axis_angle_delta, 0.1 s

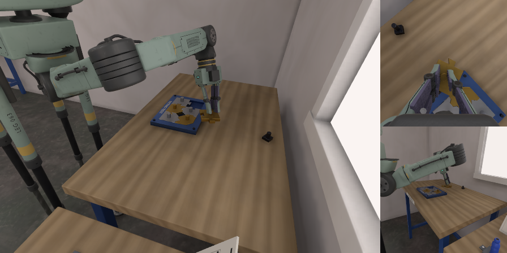R 662 272 96, 32 -19 -93, -51 -86 0, 15. Base. Camera 892 -337 461, -38 73 -57, 87 49 5

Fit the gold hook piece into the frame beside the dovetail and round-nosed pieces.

position: -3.8 3.7 0.2; rotation: 0.00 0.00 -1.00 7.0; gripper: 0.0
base: 0.0 0.0 0.0
